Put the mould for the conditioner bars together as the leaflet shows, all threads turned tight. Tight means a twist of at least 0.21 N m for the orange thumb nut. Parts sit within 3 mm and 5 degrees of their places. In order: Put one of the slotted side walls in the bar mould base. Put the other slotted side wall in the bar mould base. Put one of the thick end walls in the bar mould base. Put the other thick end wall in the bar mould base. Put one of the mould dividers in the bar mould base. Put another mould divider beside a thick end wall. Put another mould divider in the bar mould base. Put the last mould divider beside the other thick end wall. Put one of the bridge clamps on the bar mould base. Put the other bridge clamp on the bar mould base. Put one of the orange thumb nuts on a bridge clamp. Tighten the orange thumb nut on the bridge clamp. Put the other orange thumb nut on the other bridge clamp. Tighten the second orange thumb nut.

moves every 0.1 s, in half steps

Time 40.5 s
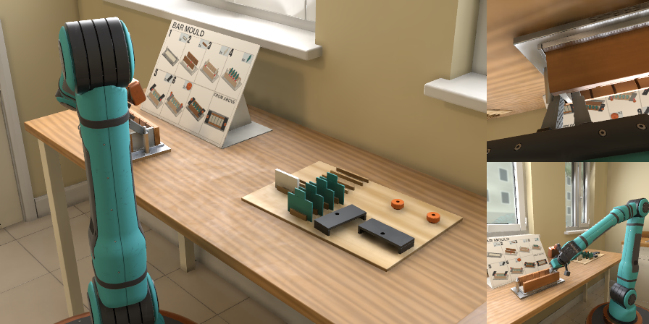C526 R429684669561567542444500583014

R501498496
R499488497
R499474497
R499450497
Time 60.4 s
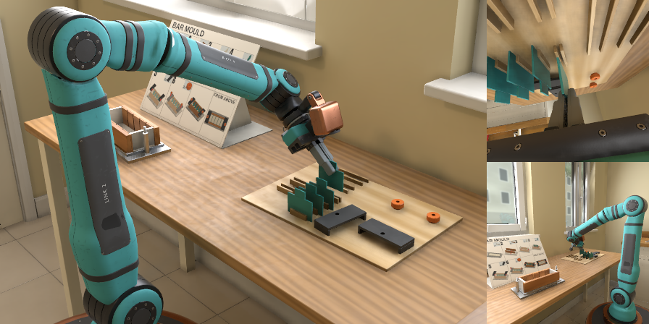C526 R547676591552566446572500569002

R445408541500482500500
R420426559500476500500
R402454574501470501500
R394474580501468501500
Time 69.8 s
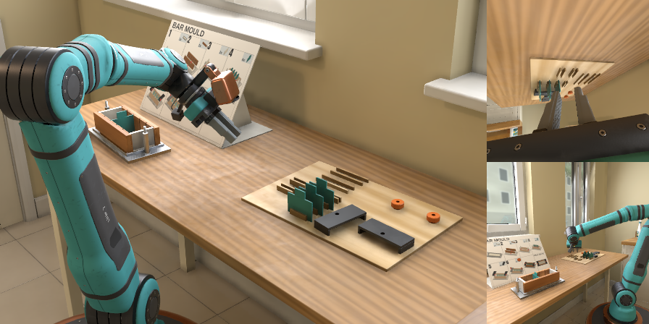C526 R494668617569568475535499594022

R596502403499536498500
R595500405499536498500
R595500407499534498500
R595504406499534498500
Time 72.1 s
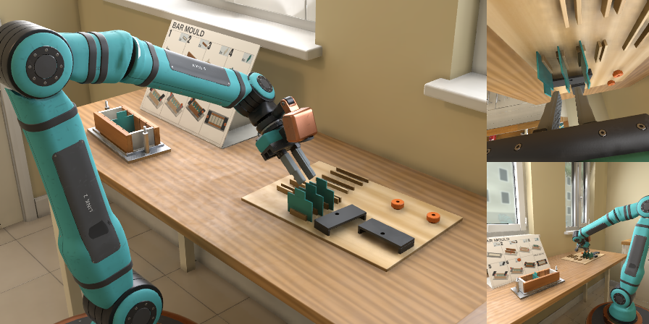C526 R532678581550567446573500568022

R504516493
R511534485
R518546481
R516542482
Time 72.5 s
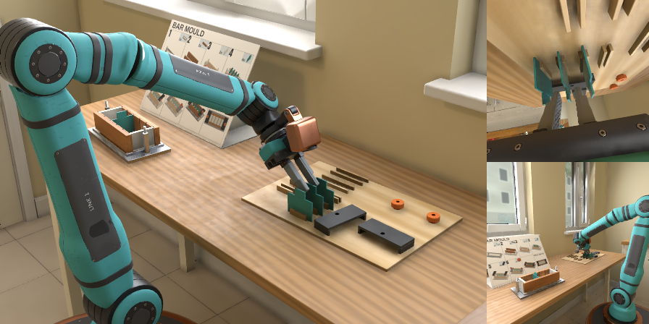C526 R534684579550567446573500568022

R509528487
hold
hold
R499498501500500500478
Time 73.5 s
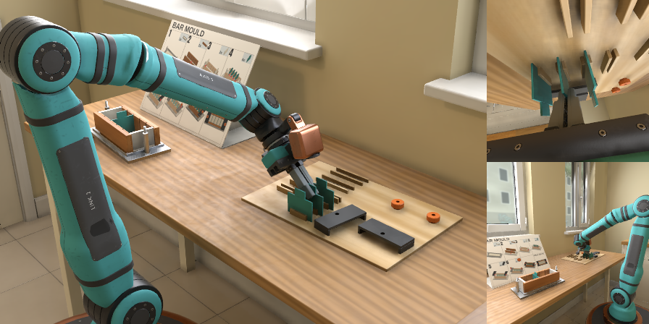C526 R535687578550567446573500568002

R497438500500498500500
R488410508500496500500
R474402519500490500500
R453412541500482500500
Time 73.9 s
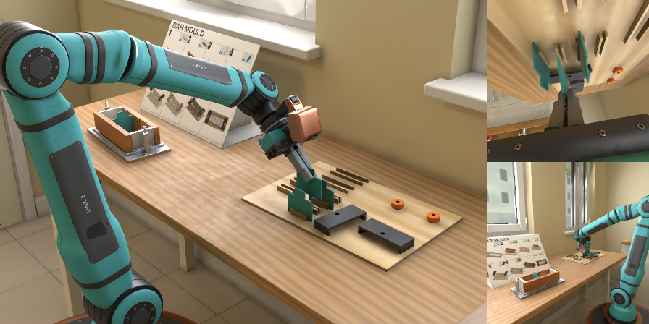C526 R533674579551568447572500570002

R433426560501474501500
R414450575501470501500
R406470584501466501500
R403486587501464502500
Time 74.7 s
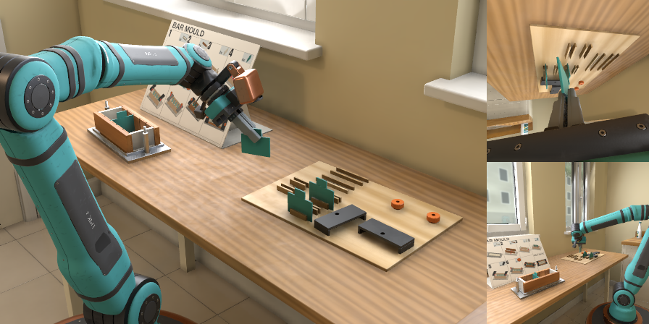C526 R503663606567568471540500592002

R399502589501464502500
R399500591501462502500
R399500592501462504500
R397500592501462504500
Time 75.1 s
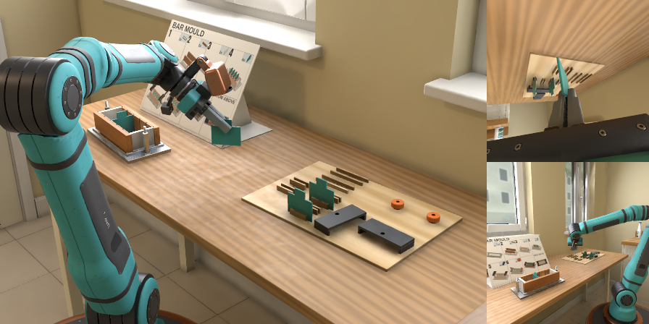C526 R486662622572568486518500598002

R397502591501464504500
R397500590500464502500
R399500592502462502500
R398500590502462502500
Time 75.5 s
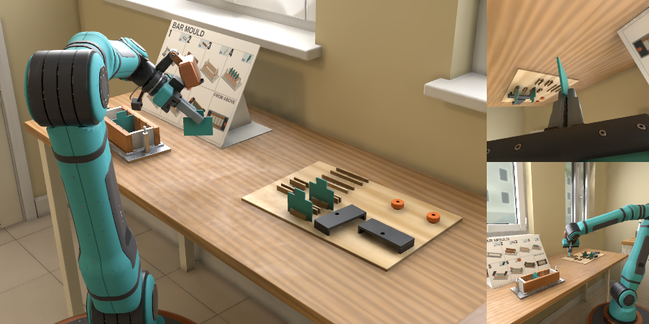C526 R468662638572569502497500600002

R397500591502462504500
R395500591500462504500
R394500591500462502500
R394500590500462502500
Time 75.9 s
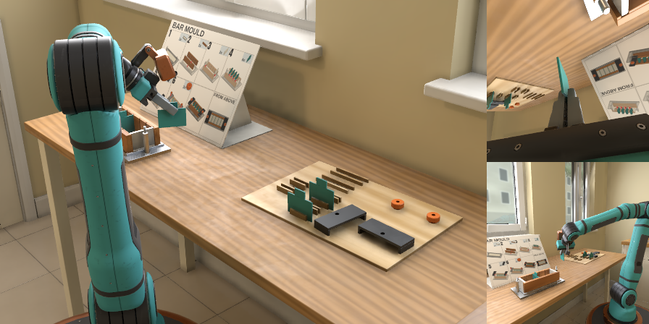C526 R450662653569570518474500597002

R393502590501464502500
R395506590501464503500
R398512587501464503500
R412522574499468502500
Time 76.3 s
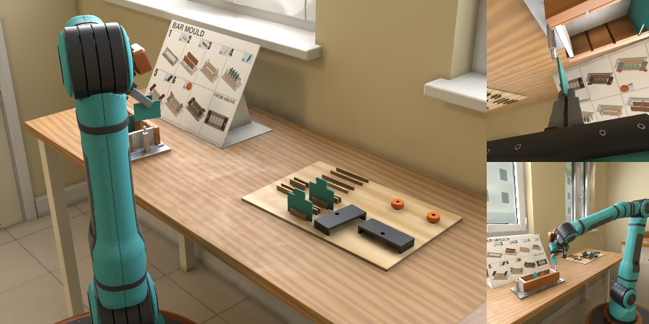C526 R432663669563570532454500589002

R430530558499474502500
R457534535
R479530515502492501500
R494520501
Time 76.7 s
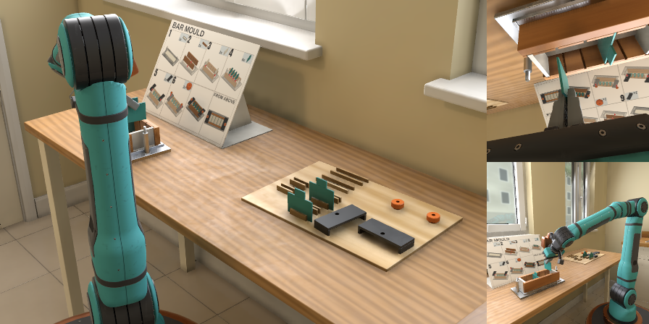C526 R423669677559571539444500583002

hold
hold
hold
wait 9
R498500496
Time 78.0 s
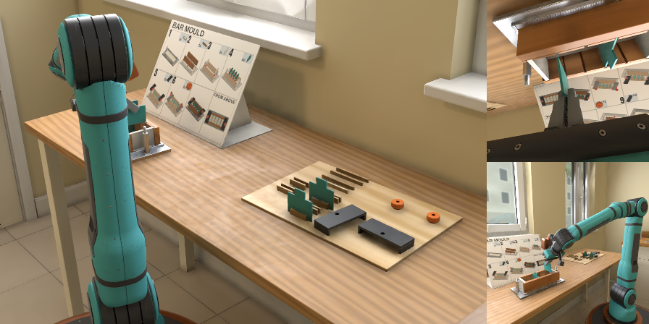C526 R423670677558571540444500583002

R499502497
R499504497
R501504498
R501504498
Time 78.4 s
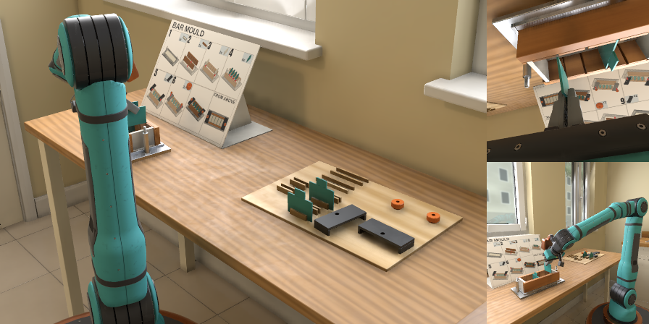C526 R423671677558571540444500583002

R501502498501500498500
R498502496503500495500
R496502495506500492500
hold
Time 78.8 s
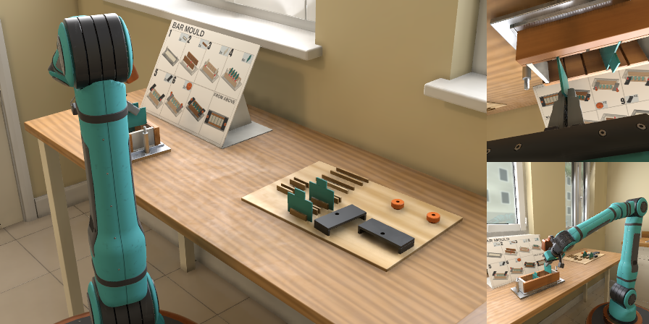C526 R423672677560569541444500583002

hold
hold
R499516497
R499534497
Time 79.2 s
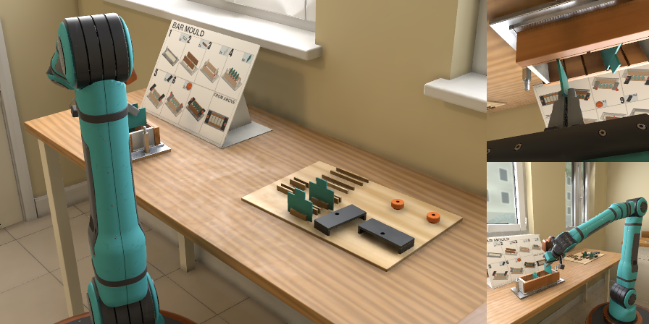C526 R423672677561568541444500583002

R499550497501500498500
R498552496
R498544496
R499530497
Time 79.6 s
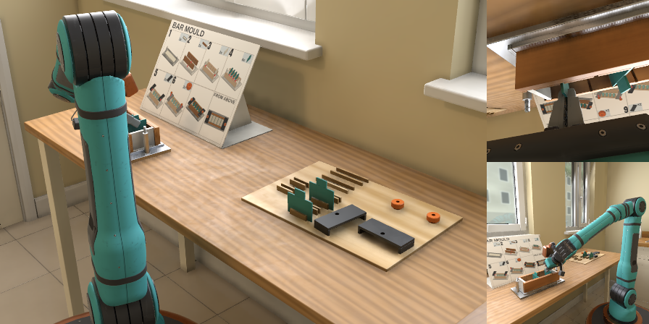C526 R423681677562567542444500583002

R498516499
hold
hold
hold
R499500497502500501513
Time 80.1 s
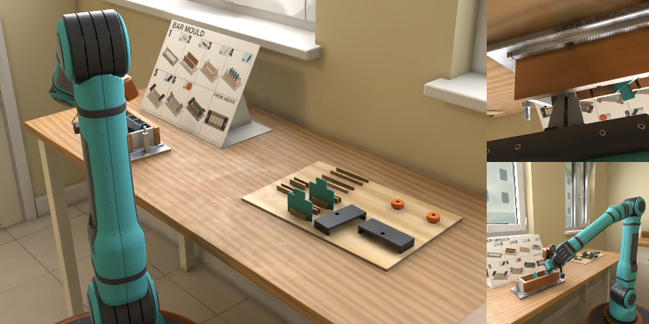C526 R423683677561567542444500583002

hold
hold
R499496497500500500500
R499488497
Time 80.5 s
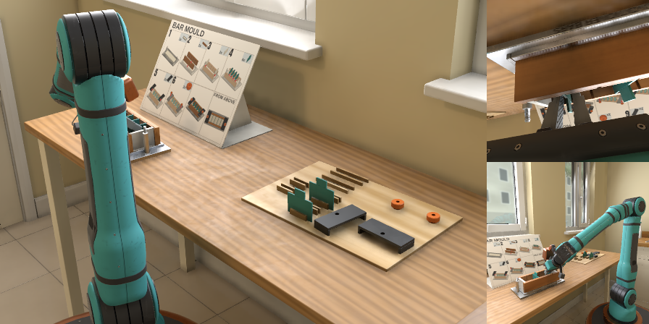C526 R423684677561567542444499583015

R499472497
R499450497
R499430497
R514422483500506500507
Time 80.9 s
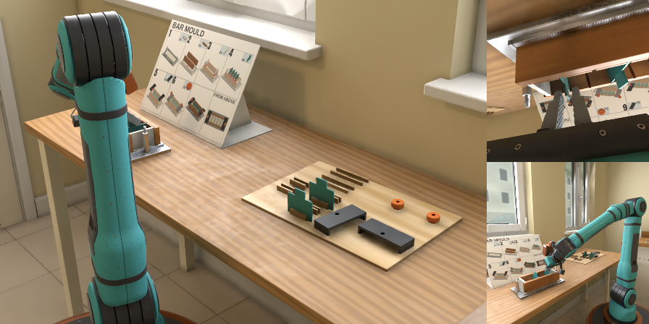C526 R423677677561567542444500583015

R541426458500516500500
R570444431500528500500
R589466412500534500500
R597484403500538500500
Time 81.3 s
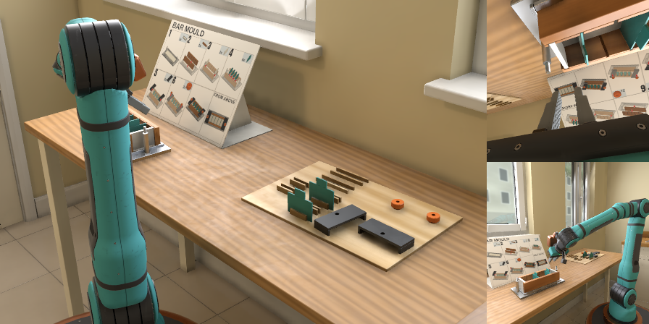C526 R433667667566568533455499589022

R600494398501540498500
R601498398501540498500
R601500398499540497500
R600502396498540499500
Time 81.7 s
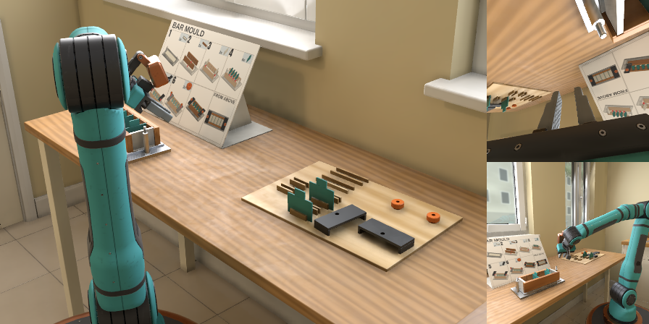C526 R451666650572567518477499597022

R600502398498542500500
R599502397500542500500
R598502398500542498500
R597504399500540498500
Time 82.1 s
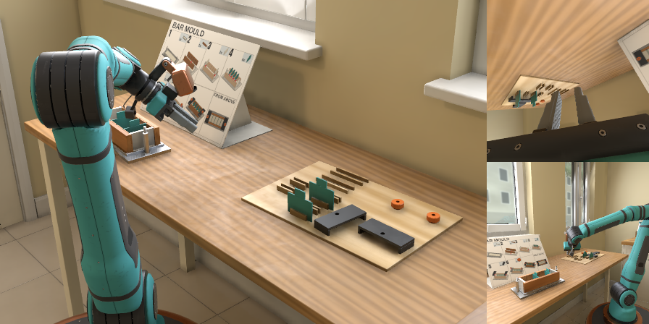C526 R468667633573568500501499600022

R597502399498540498500
R597502399498540498500
R596502399498540498500
R594502398500540498500
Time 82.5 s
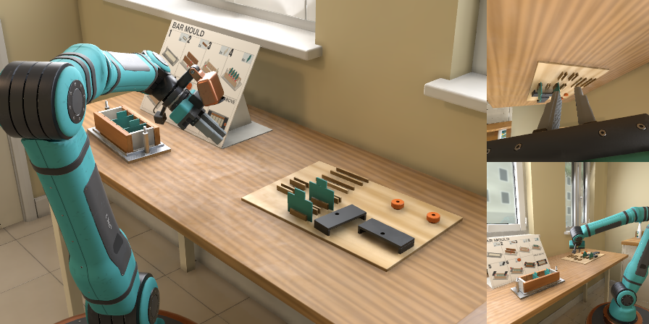C526 R486668615571568482525500597022

R594502400500540498500
R596502400499540498500
R596502400499540498500
R595504401499540498500
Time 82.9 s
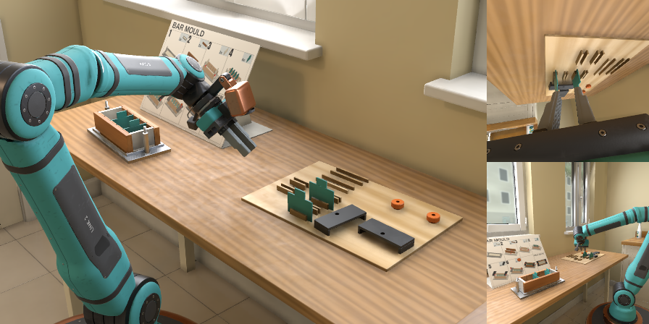C526 R503668598565568466547499588022

R593508403499540498500
R590516405499540498500
R586528410499538498500
R570540427497530500500
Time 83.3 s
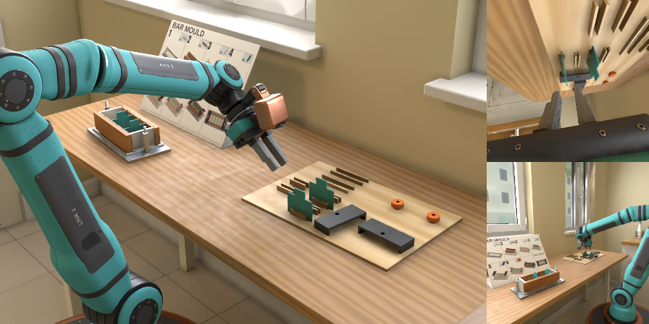C526 R518671581555569452567499575022

R547546450499520499500
R524538473497510497500
R508522489
hold
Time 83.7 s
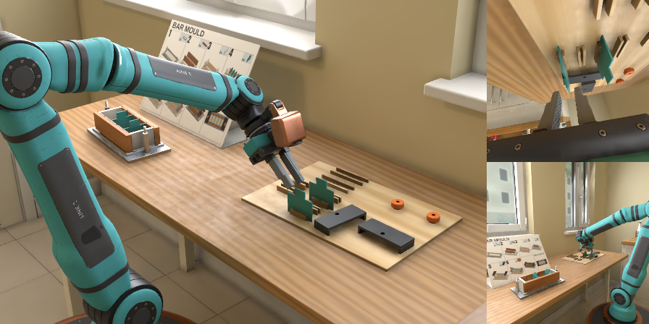C526 R525678575550568446573500568022

hold
R499498499500500500500
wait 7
R499498501
hold
hold
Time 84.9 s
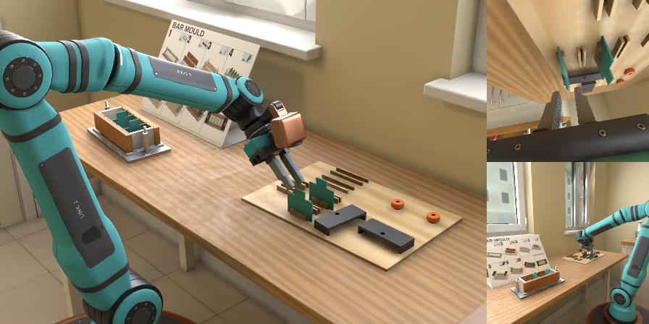C526 R525678575551568446573500568022

hold
R504516493
R511532485
R516546482
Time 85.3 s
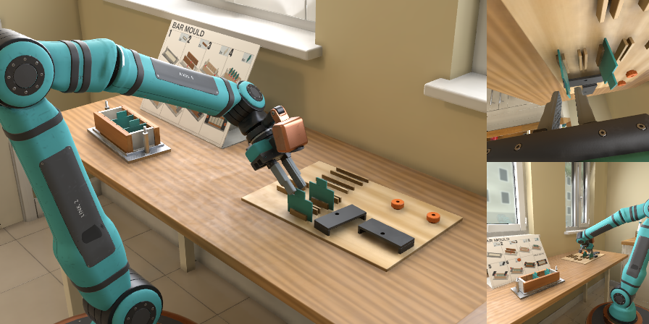C526 R526682573550568446573500568022

R516542482
R511528488500500500500
hold
hold
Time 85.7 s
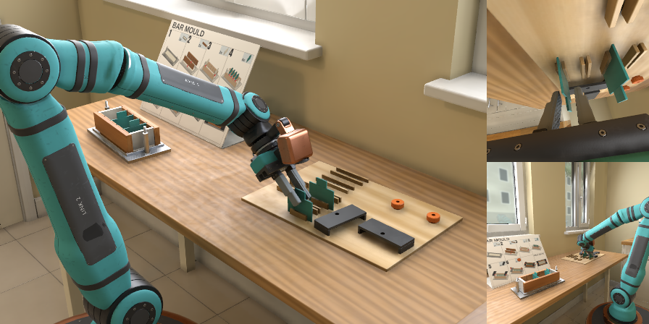C526 R528687572550568446573500568022

R497498500500500500478
hold
hold
hold
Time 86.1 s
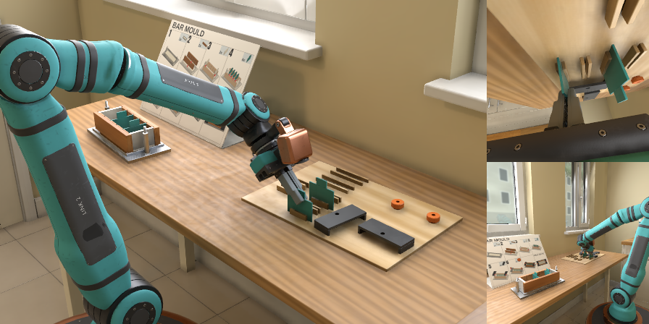C526 R528687572550568446573500568002

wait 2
R499470499
R497438500
R492408506500498500500
R482396516500494500500
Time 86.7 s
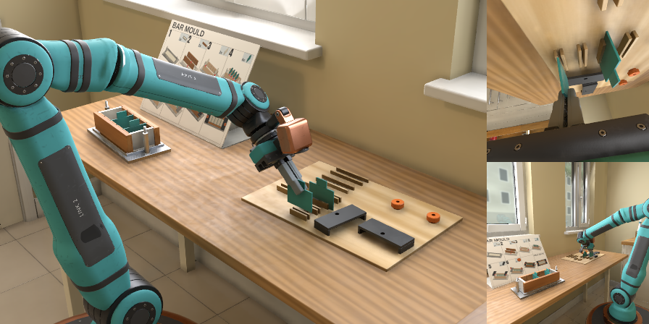C526 R528678572550568446573500568002

R464400535500486500500
R445410555500480500500
R428434575500472500500
R417456586501468501500
